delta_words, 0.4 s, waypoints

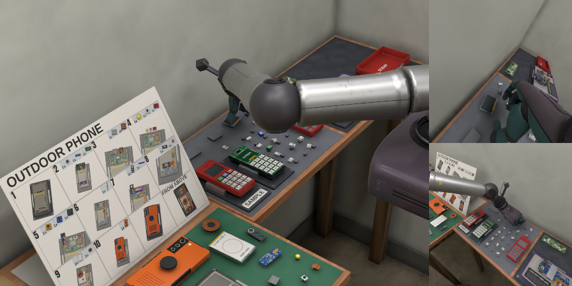R 35 1031 1565, -19 98 11, 52 0 86, 29, tips 15 16 109, 16 77 107, 6 44 74, -10 40 66, -21 39 59. Base. Camera 1071, -1 58 81, 100 2 0

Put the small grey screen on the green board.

R left 12 down 24 away 26 tipaway 1 ccw 1 tipleft 2 open 1t500501498i500501500m500500500r500500501l500500500 B499499500
